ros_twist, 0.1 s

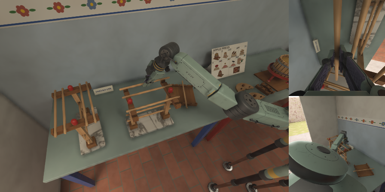R 865 390 1064, 38 18 -91, -89 34 -31, 11. Base. Camera 461 756 1590, 49 -42 -76, -65 -76 0

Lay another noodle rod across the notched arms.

twist: {linear: {x: 0.004, y: -0.011, z: -0.005}, angular: {x: 0.00, y: 0.00, z: 0.00}}
gripper: {position: 0.000}
cmd_vel: {linear: {x: 0.000, y: 0.000}, angular: {z: 0.00}}
